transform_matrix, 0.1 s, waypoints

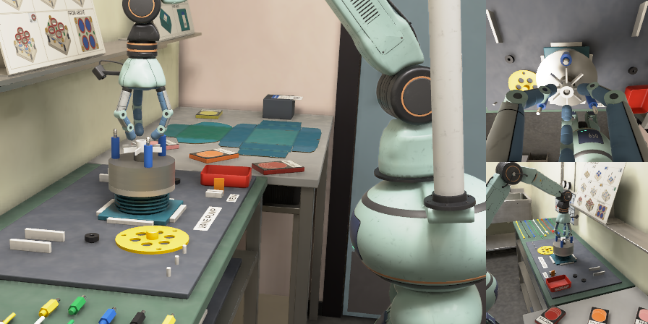R 506 141 183, 0 0 -100, -50 -87 0, 37, tips 0 -27 146, 23 14 147, -23 13 147. Base. Camera 67 1431 465, 17 -95 -24, -98 -18 3
matrix: 0.866 -0.500 0.004 0.506 -0.500 -0.866 0.000 0.141 0.004 -0.002 -1.000 0.183; gripper: 0.037; thumb: 0.000 -0.027 0.146; index: 0.023 0.014 0.147; middle: -0.023 0.013 0.147
base: 0.000 0.000 0.000

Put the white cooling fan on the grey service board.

matrix: 0.867 -0.499 0.006 0.506 -0.499 -0.867 -0.001 0.141 0.006 -0.002 -1.000 0.170; thumb: 0.000 -0.028 0.147; index: 0.023 0.013 0.147; middle: -0.023 0.013 0.146
base: 0.000 -0.001 0.000
